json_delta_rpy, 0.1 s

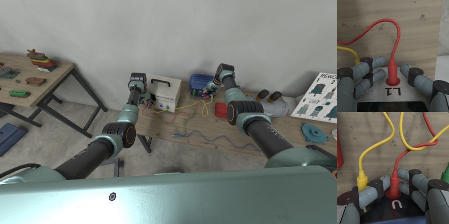R 660 -308 69, 6 16 -98, 16 97 17, 6, tips 0 -10 144, 12 12 146, -12 13 147. L 612 125 58, 2 -1 -100, 40 92 0, 21, tips 0 19 145, 12 -18 146, -12 -19 146. Base. Camera 120 -3 721, 54 -3 -84, -5 -100 0

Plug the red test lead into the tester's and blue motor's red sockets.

{"right": {"position": {"x": -4.9, "y": 1.2, "z": -2.1}, "rotation": {"roll": 0.2, "pitch": 0.5, "yaw": -0.1}, "grip": 0.00}, "left": {"grip": 0.17}}
